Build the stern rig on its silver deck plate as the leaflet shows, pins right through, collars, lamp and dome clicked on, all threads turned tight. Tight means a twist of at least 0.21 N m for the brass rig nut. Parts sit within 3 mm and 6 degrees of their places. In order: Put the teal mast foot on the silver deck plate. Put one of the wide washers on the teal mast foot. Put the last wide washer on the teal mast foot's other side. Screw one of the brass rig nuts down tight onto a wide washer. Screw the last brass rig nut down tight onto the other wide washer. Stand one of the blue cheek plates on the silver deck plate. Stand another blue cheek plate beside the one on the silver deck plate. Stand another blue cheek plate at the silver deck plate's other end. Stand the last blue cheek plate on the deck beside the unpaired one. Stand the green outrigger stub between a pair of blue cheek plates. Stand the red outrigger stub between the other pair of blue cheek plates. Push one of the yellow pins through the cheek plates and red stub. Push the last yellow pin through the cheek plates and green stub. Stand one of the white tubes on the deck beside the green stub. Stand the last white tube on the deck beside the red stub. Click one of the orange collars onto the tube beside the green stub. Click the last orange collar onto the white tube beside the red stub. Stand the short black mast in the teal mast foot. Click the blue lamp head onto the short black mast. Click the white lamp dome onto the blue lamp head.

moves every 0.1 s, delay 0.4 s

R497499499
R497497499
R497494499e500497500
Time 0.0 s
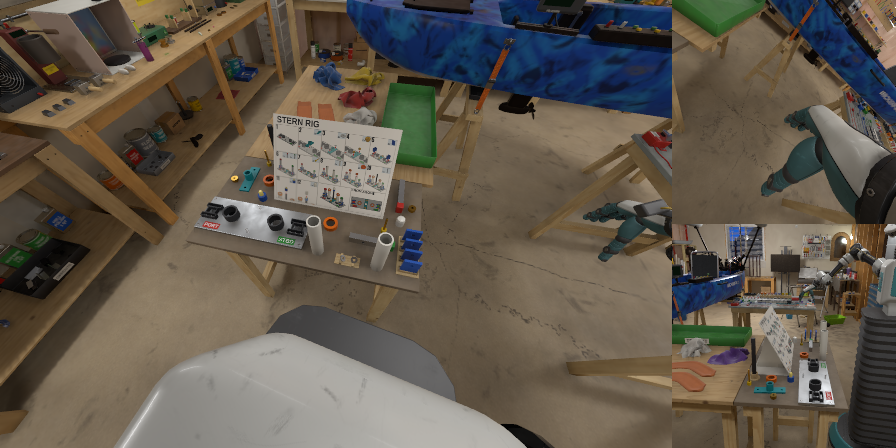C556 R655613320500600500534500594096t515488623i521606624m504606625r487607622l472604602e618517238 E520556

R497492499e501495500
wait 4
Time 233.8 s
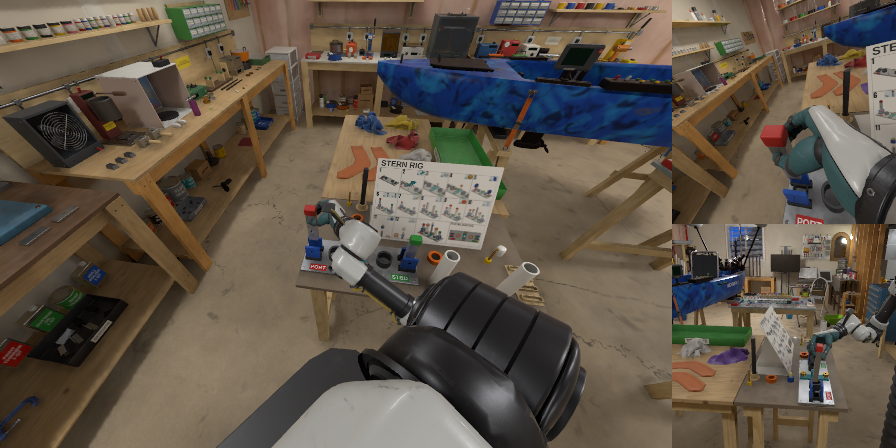C547 R481620370423557529527489595015t515532624i524561625m507562625r490543556l478542551e564625278 E459547

Rt503522492m499490496
hold
R498499500
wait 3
R498501500498498499500
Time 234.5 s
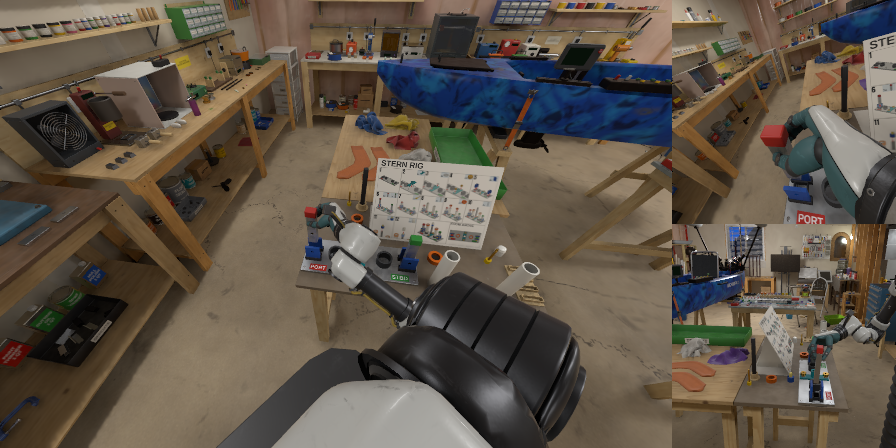C547 R481621369423557529528490595015t515532624i524561625m507562625r490543556l478542551e564625277 E459547

R497503501496496498500
R497509501497496498500
R498514501498498499500
R499521499
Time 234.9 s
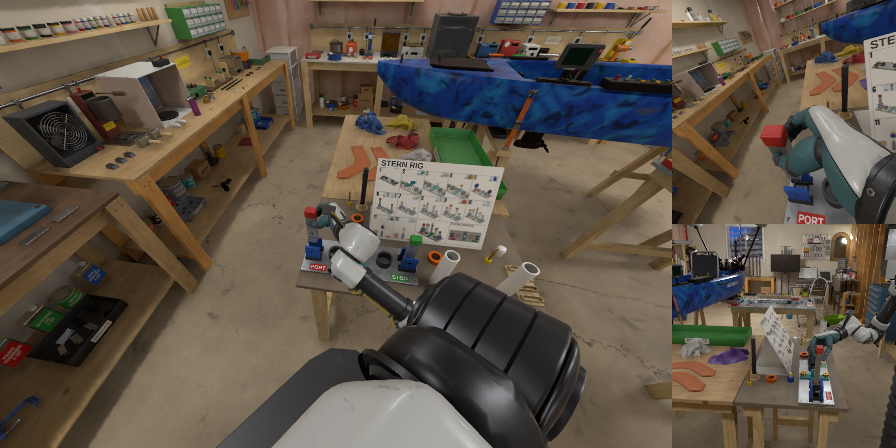C547 R481621369423557529528490595015t515532624i524561625m507562625r490543556l478542551e564625277 E459547

R499523499
R499522499
R499517500
R499510500
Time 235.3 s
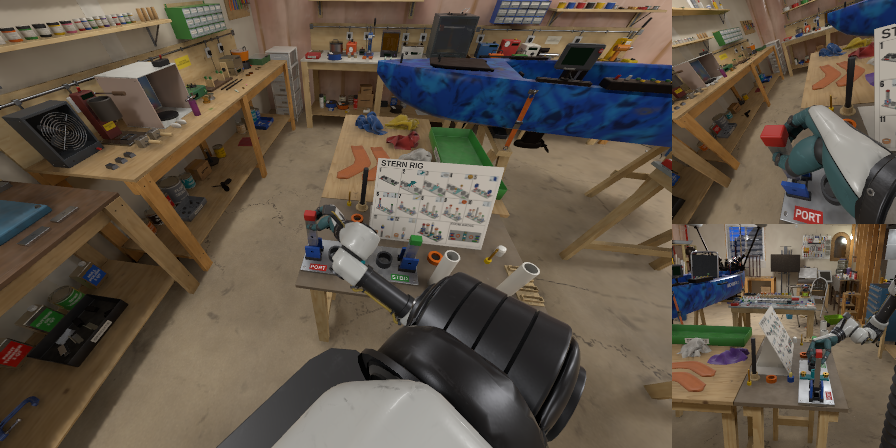C547 R481626370423559523524494597015t515532624i524561625m507562625r490543556l478542551e565624279 E459547

hold
R499499499
hold
hold
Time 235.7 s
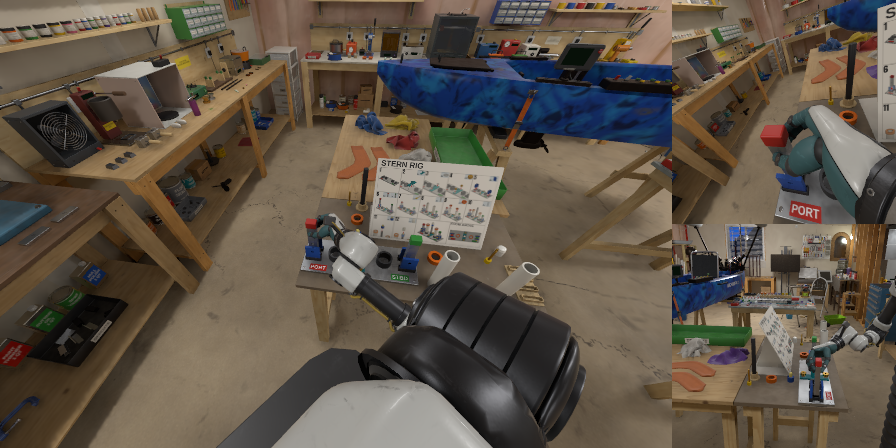C547 R481635370423559523524494597015t515532624i524561625m507562625r490543556l478542551e563626275 E459547

R499500500500499500500
R499502500
R499504500
R499506499
R499508499
R499509499
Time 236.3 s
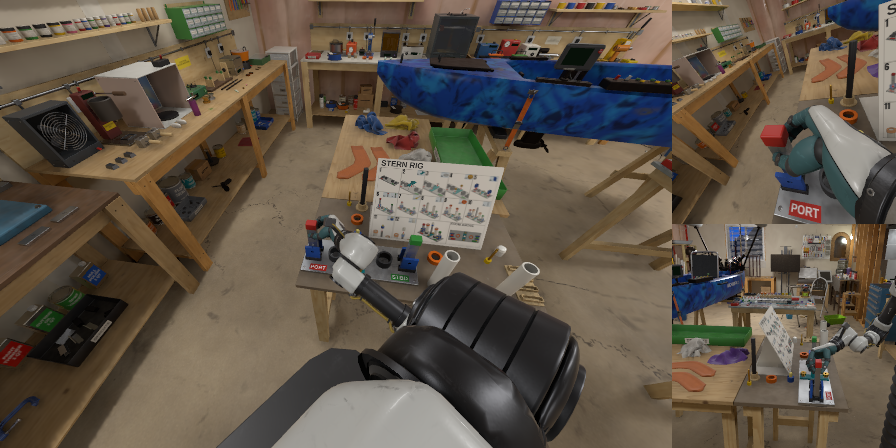C547 R481636370423559523523494597015t515532624i524561625m507562625r490543556l478542551e562626274 E459547

R499505499
R499502499
hold
R499499500
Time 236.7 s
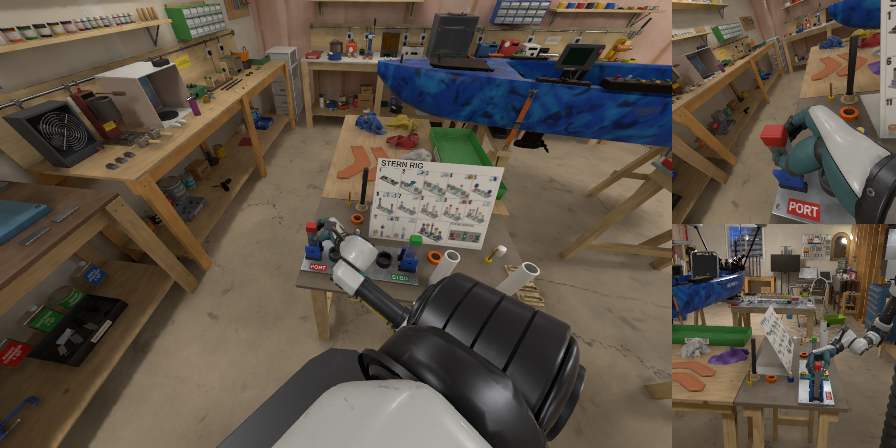C547 R481639370422559522523494597015t515532624i524561625m507562625r490543556l478542551e562627273 E459547

hold
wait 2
Rt502512497i499495499m500495499
Rt500499500i500499500m500499500
Rt500498500i500502500m500502500
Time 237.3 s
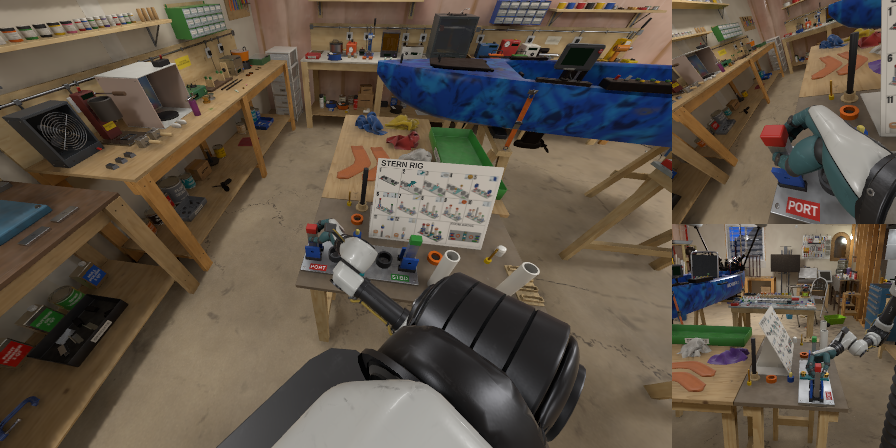C547 R481640370422559522523494597015t516532624i524561625m507562625r490543556l478542551e562627272 E459547

Rt500496500i500504500m500504500
Rt500494500i500508500m500507500r500499502l500499501
Rt500494500m500506500r500497503l500500503
Rt500496500i500503500r500498506l500499503
Rr500499504l501498506
R501496499r500500503
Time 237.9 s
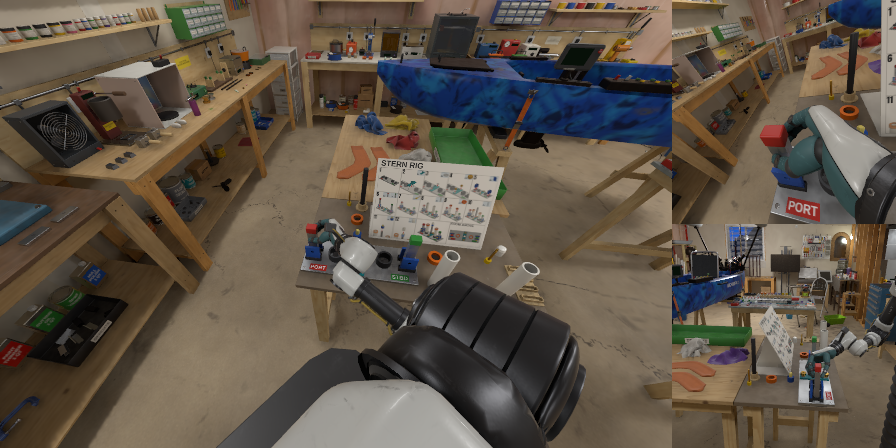C547 R481640370422559522523494597022t516528625i524565625m507565625r490542556l478542551e562627272 E459547

R505490498r500500502l500500503
R508487497i500501501r500500502l500500502
R508487497r500500502
R506491498r500500502
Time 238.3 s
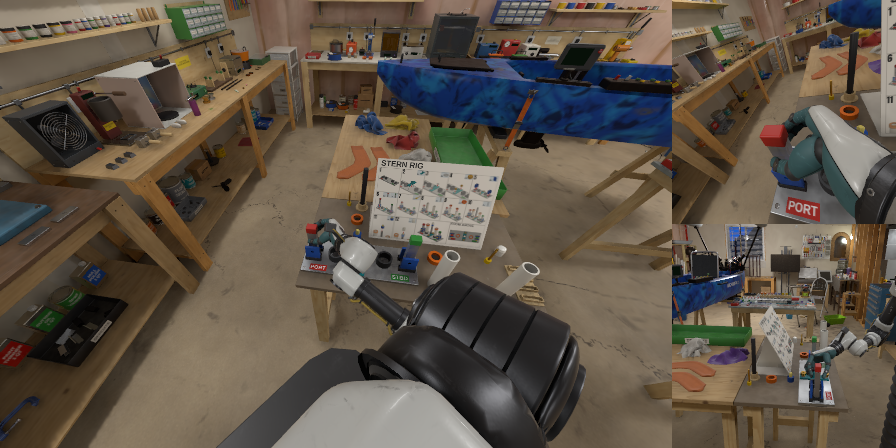C547 R481640370422559522523494597031t515523625i524569625m507570625r490540561l478540556e562627272 E459547

Rr500500502
R499498499l501500501
Rt500501500r500500501
hold
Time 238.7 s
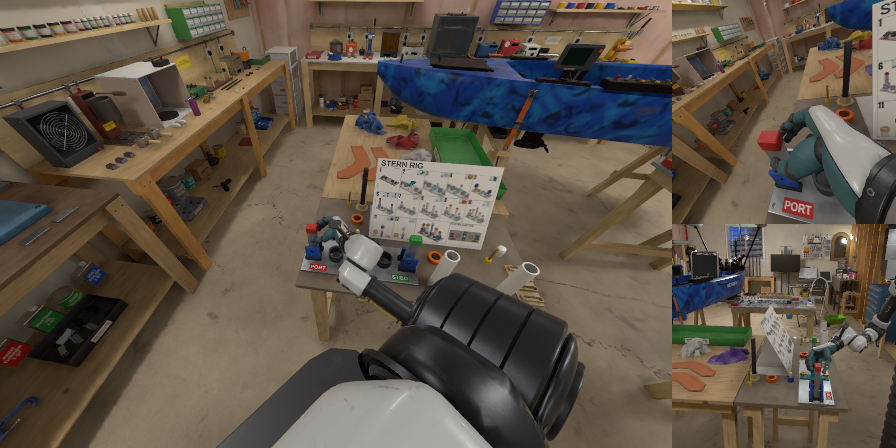C547 R484636369423559522523494597032t515523625i524570626m507570625r490540564l478539559e568624274 E459547

hold
Rt499496501i499505501m499496498
Rt499485502i497517502m498484487
Rt499473500i495528500m499474467
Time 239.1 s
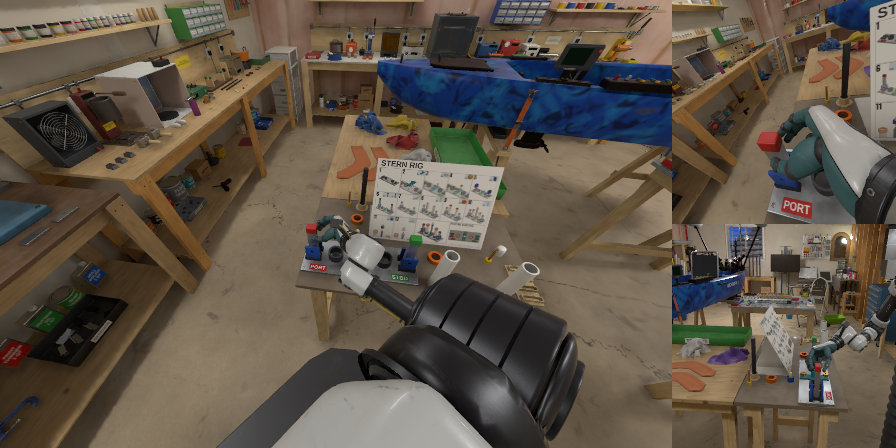C547 R484635368422559522523494597031t516524625i524570626m507570625r490540566l479539560e569623275 E459547

Rt500470498i494529497m500480461
Rt501477497i494519496m501491469
Rm501499481
hold
Rm500500495
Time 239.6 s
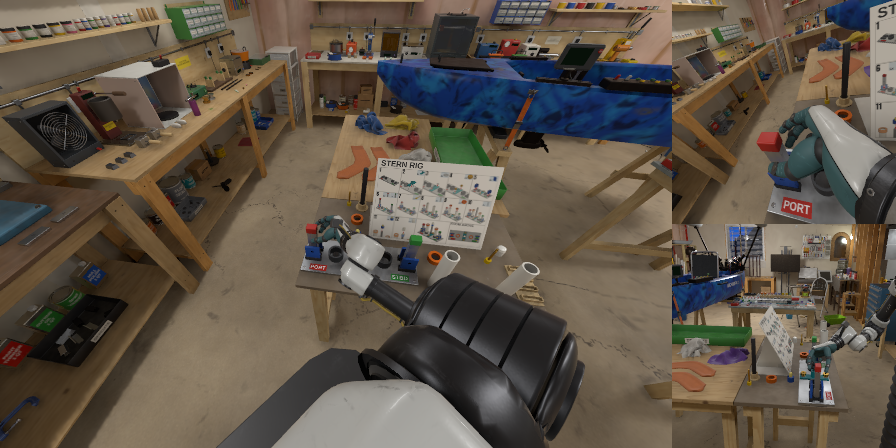C547 R484635368422559522523494597044t515511626i521587628m505553611r490540566l479539560e569623275 E459547

hold
hold
hold
hold
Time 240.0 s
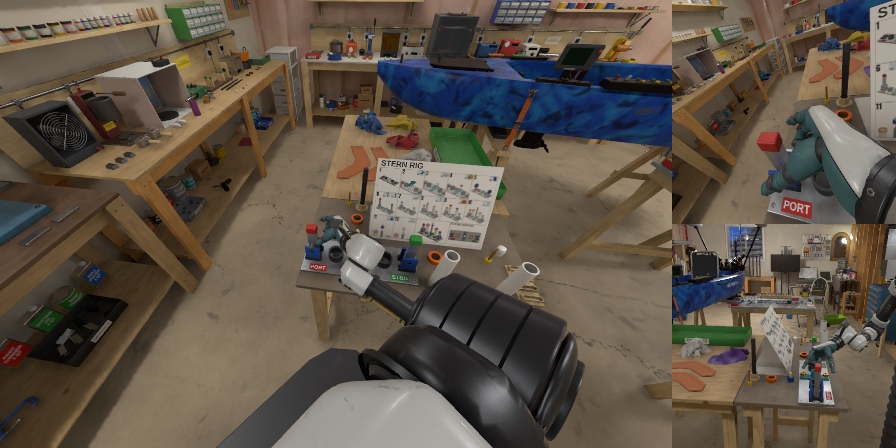C547 R484635368422559522523494597071t516488623i515605624m506544577r490540566l479539560e569623275 E459547

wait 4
R503500501501497495500t500506501i500497501
R507501503501495489500t500517501i500488501
R511503508502492482500t499516501
R512505513503490478500t499513500i499488500
R513507522504488473500t500513500i500489500
R514508531505487471500t500514500i500488500
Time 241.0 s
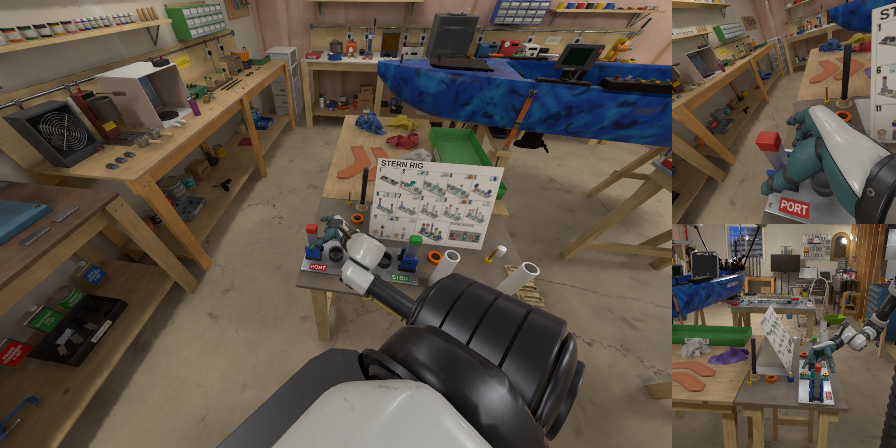C547 R486636369425562521521492598068t516491624i515603625m506544575r490540566l479539560e571622276 E459547

R515507541506486470500t500514500i500489500
R516505549507485471500t500511500i500489500
R514501555507485473500t500509500i500488500
R513499558508485475500t500508500i500488500
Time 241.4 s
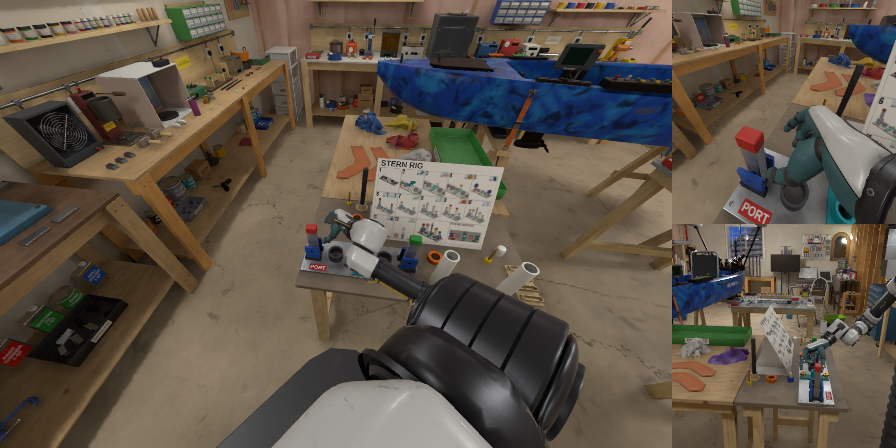C547 R492639375446583515502484599040t515510624i515586626m506544575r490540566l479539560e575616286 E459547

R511496558508485476500t500499500i500497500m500500499
R510496557508485477500t501508498i501490498m500500498r500500499l500500498
R508496554508484479500t500500499i500497500m500499500r500500501l500499500
R509496552508483479500t501509498i501490498m500500499r500500499l500500499
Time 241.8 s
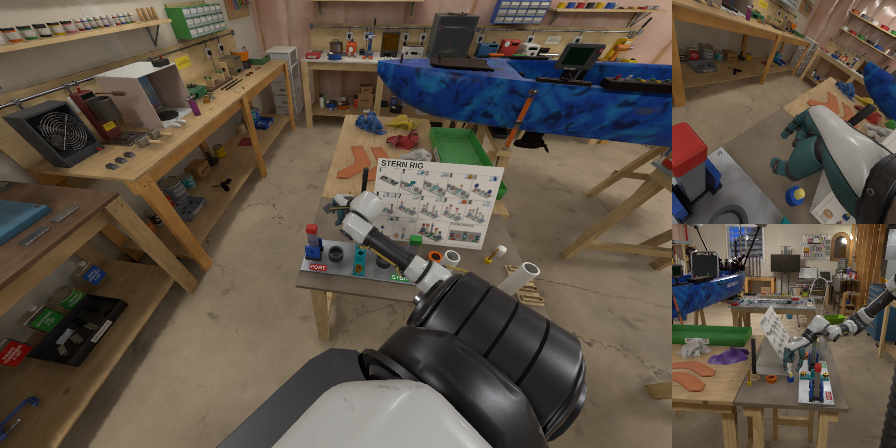C547 R500642396478596515475479595019t515524624i515572626m506544575r490540566l479539560e568614300 E459547

R510497546508483479500t499500501i499500501m500500501r500500501l500500501
R511497541508482478500t500503500i500496499m500501500r500501500
R511500531506484479500t501510497i502489496m500500497r500501498l500500498
R511500523505487482500t500499501i500502501m500500501r499500500l500500501
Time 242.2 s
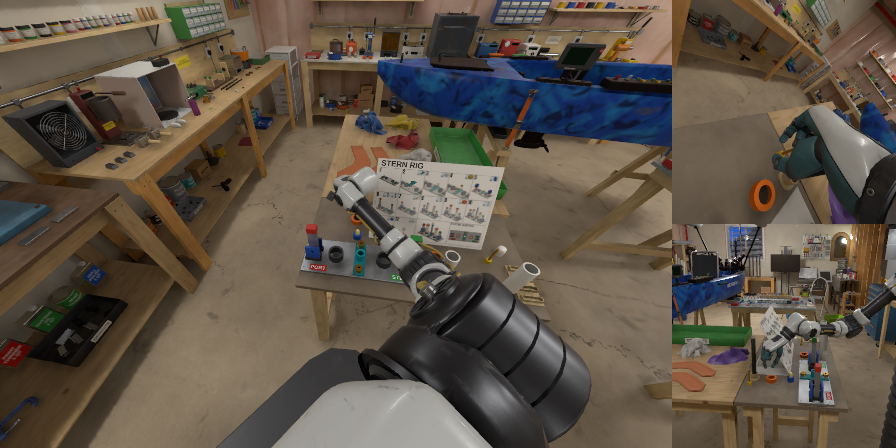C547 R505641419503597523449482584011t515528623i516564625m506543574r490540566l479539559e551612314 E459547

R511501514504490487500i499506501r500500501l500500501
R509501508503493491500m500500502l500500501
R505500503502497495500
R501499500
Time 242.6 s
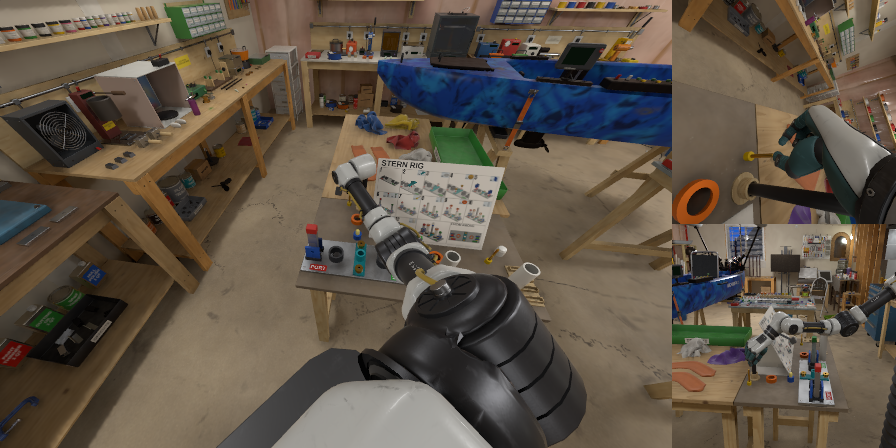C547 R511641435524591534427494568000t516535622i517556623m506544572r490541565l479539558e537605325 E459547

hold
hold
hold
hold
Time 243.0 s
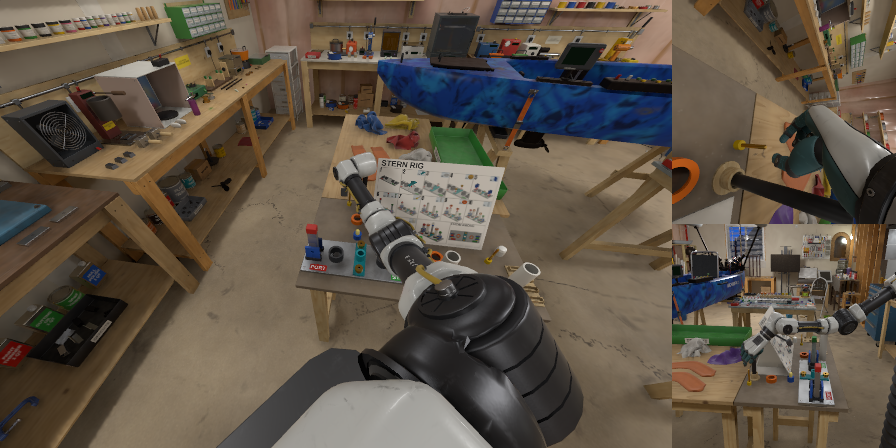C547 R514642439531587539422500562010t515529625i516564625m506544574r490541566l479539560e533601328 E459547

hold
hold
hold
R502497497
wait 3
R499506498
R499515499
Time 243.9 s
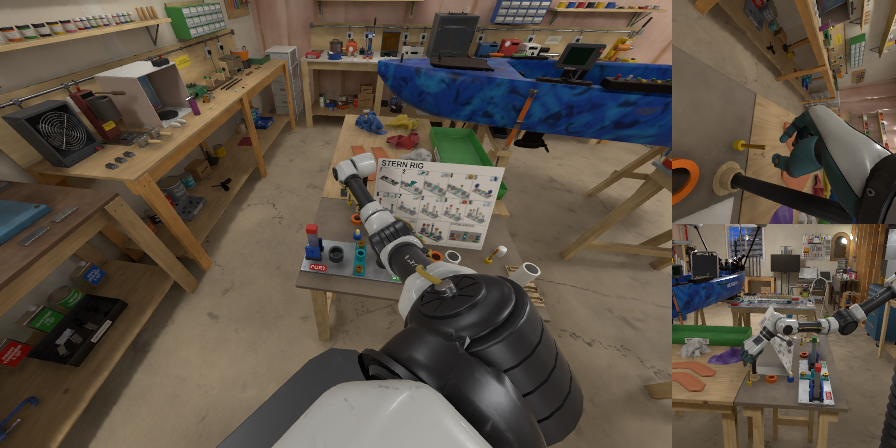C547 R514642439531587539422500562010t515529625i516564625m506544574r490541566l479539560e533601328 E459547

R499519499
R500515499
R500513498
R500510497500499500500
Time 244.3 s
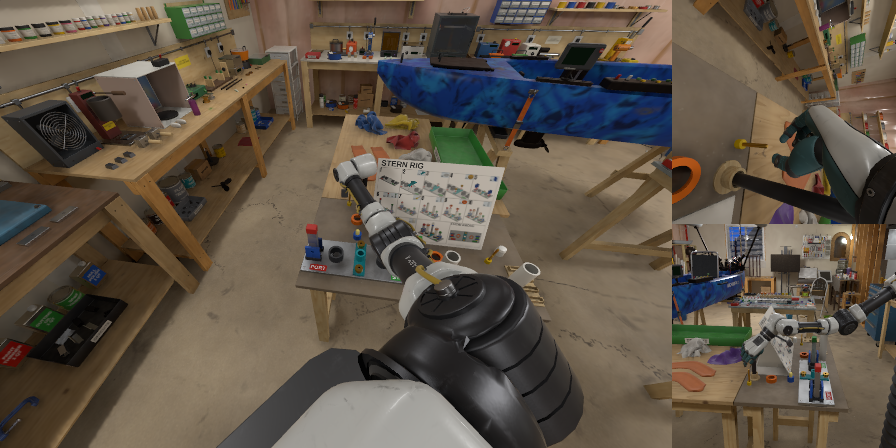C547 R514644439531587539422500562010t515529625i516564625m506544574r490541566l479539560e533601328 E459547

R500505497
hold
hold
R500498498t500507500i500497501
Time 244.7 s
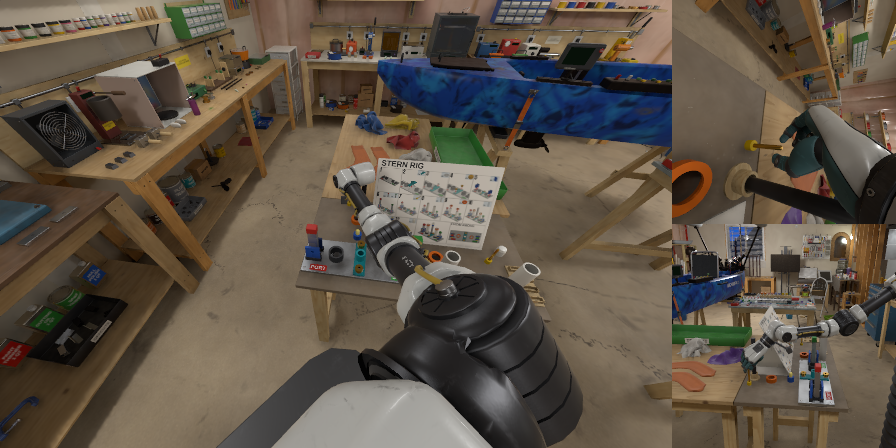C547 R514651439531587539422500562010t515529625i516564625m506544574r490541566l479539560e531602328 E459547

hold
Ri500496500
Rt500506500i501494500
Rt500505500i501494500
Rt500505500
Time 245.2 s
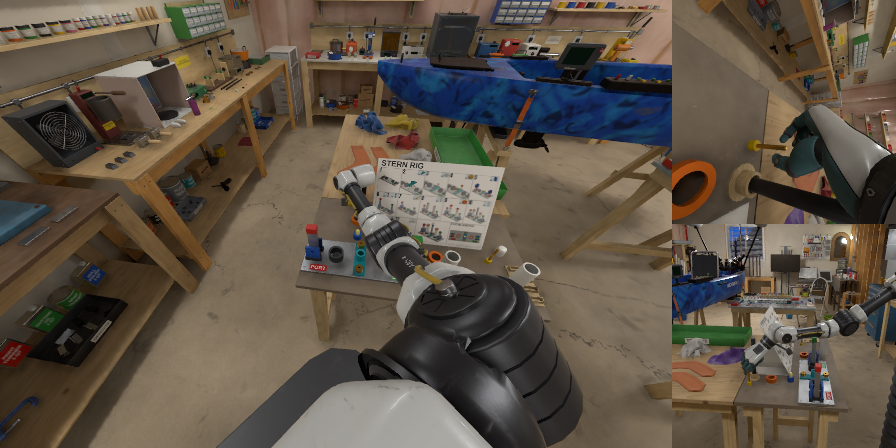C547 R514652439531587539421500562009t515530625i515564625m506544574r490541566l479539560e530602328 E459547

Rt500502499
Rt500506497i500494497m500500499r500500499l500500499
Rt501509496i501490496m500500497r500500497l501500497
hold
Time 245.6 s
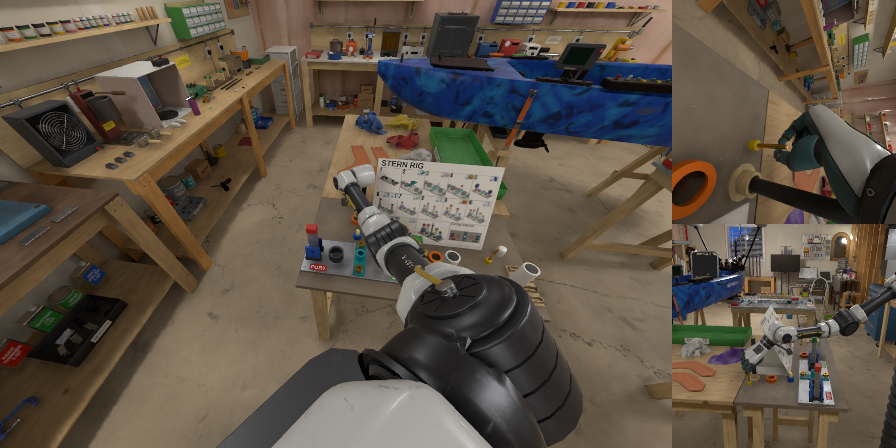C547 R514652439531587539421500562000t515538625i516558626m506544574r490541566l479539560e530602328 E459547

Rt501509497m500500497r500500497
Rm500500497r500500497l501500498
Rm500500497l500500498
Rm500500497r499500497l500500498
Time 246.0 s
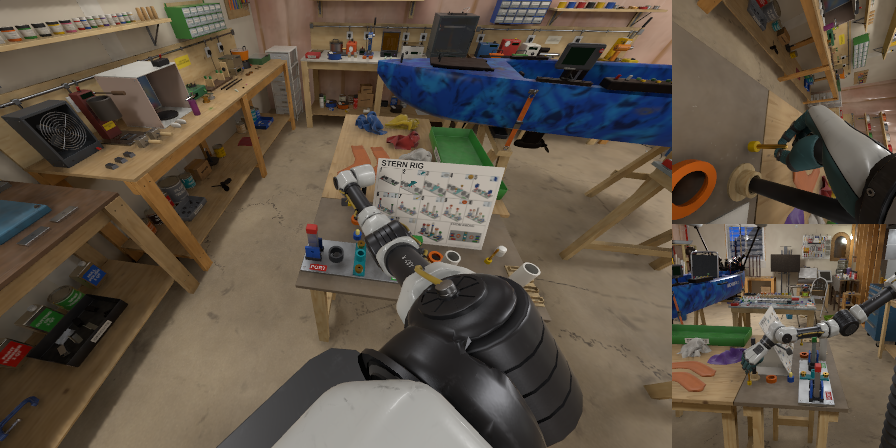C547 R514653439531587539421500562000t515539624i516556625m506544573r490541565l479539558e530602328 E459547

R500494498m500500497r499500497l500500498
R500487498
R500480499m500500497r500501497l500501498
R500477499
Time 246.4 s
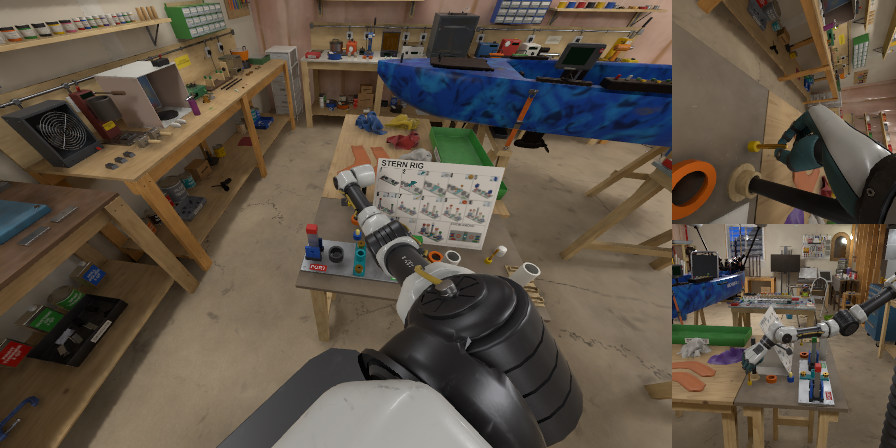C547 R514652439531587539421500562000t515539624i516556625m506544569r491540561l479539555e530602328 E459547

R500477498
R500481498m500501497r500501499l500501499
R500487498
hold
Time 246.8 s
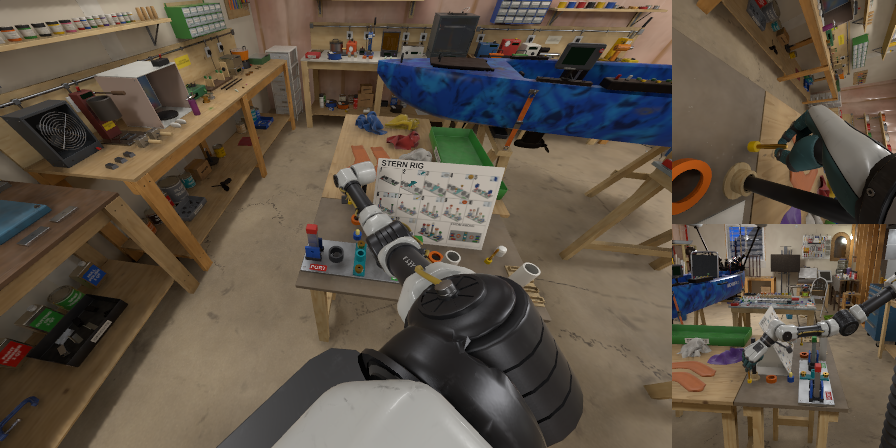C547 R514649439531587539421500562000t515539624i516556625m506544566r490540559l479540553e531602328 E459547

Rr500501499l500501499
hold
hold
hold
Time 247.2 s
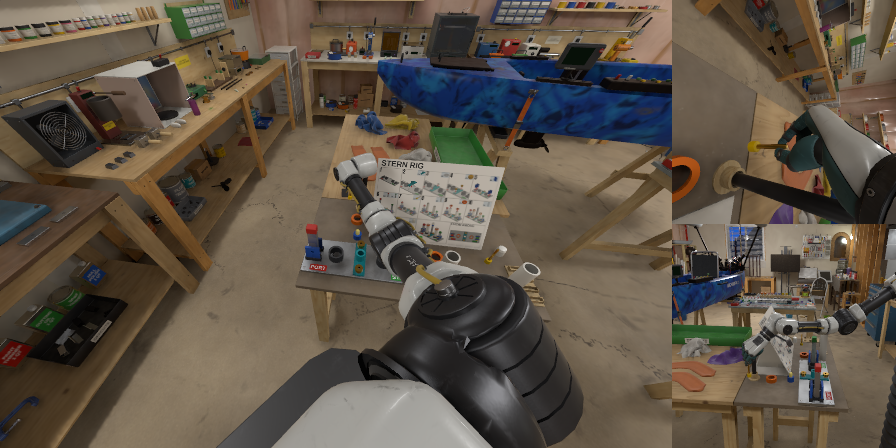C547 R514642439531587539421500562000t515539624i516556625m506545563r490542557l478541552e533601328 E459547

B503504497
B508510491
B515517485
B521524479
B526531473
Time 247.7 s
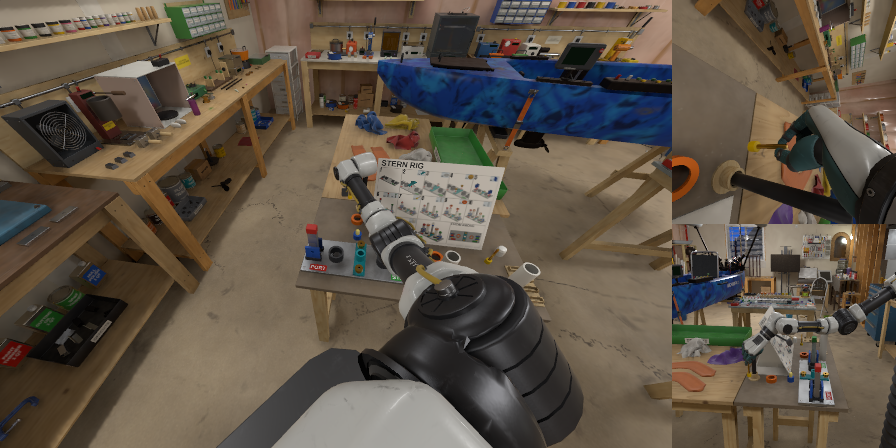C547 R514642439531587539421500562000t515539624i516556625m506545563r490542556l478542551e533601328 E459547

B532537467
B536541464
B540545460
B543549456
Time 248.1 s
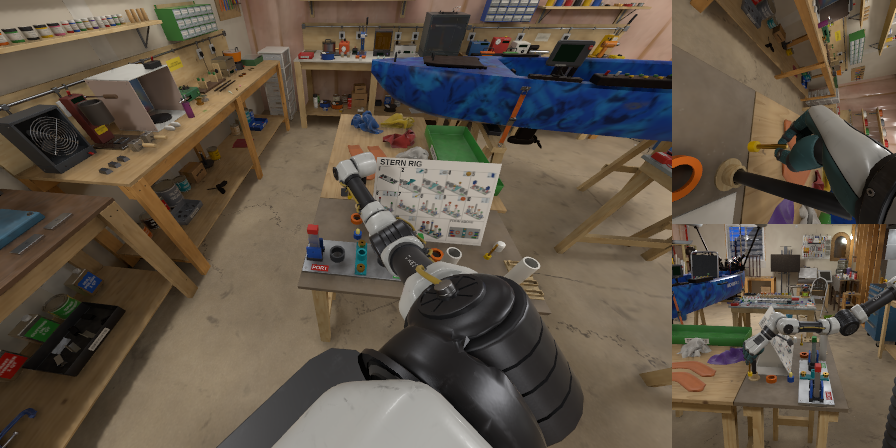C547 R513642439530587539421500562000t515539624i516556625m506545563r490542556l478542551e531601328 E459547

B545551454
B547553453
B548553452
B548553452
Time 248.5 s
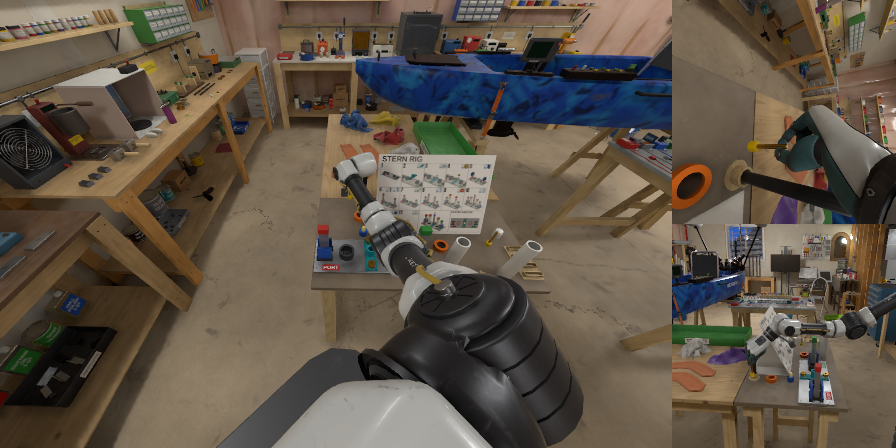C547 R514642439531587539421500562000t515539624i516556625m506545563r490542556l478542551e532601328 E459547

B546552453
B544550455
B542547458
B538543462
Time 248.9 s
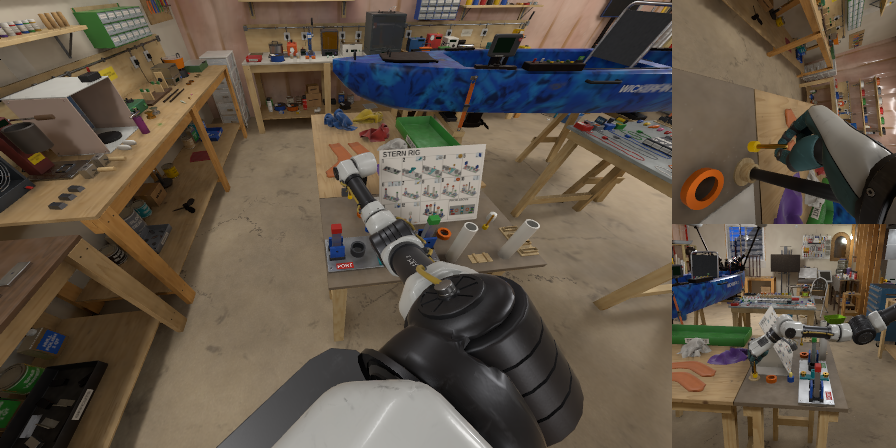C547 R514642439531587539421500562000t515539624i516556625m506545563r490542556l478542551e533601329 E459547

B533538466
B528533470
B523527476
B518521482
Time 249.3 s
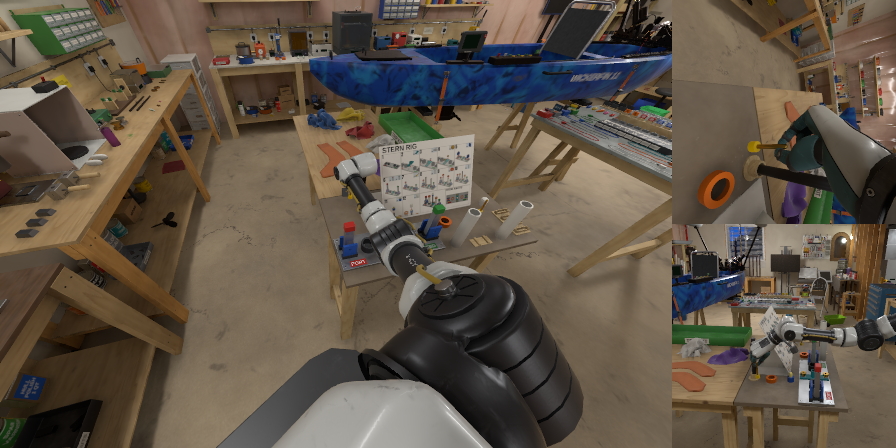C547 R515642439531587539421500562000t515539624i516556625m506545563r490542556l478542551e534601329 E459547

B511513488
B505506494
hold
hold
